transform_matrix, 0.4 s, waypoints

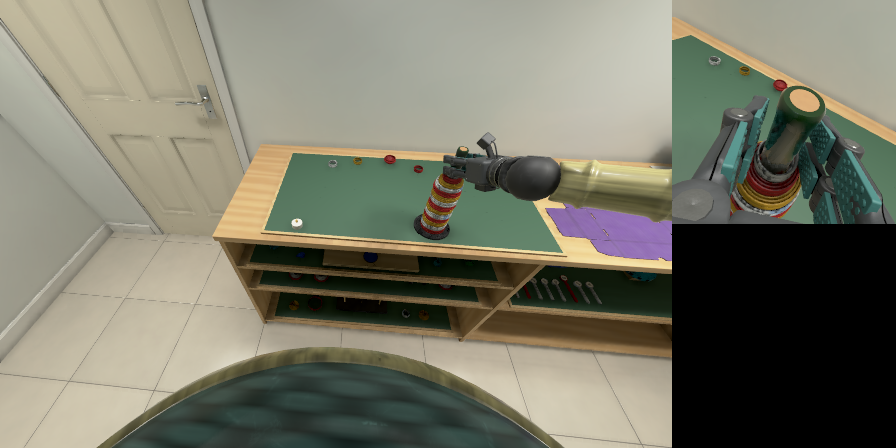R 753 -275 270, 85 27 -46, 31 -95 1, 39. Base. Camera 129 5 687, 67 6 -74, 8 -100 0
matrix: 0.436 0.305 0.847 0.753 0.145 -0.952 0.269 -0.275 0.888 0.006 -0.459 0.270; gripper: 0.039
base: 0.000 0.000 0.000

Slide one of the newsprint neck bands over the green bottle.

matrix: 0.436 0.306 0.847 0.753 0.145 -0.952 0.269 -0.275 0.888 0.005 -0.459 0.268; gripper: 0.063
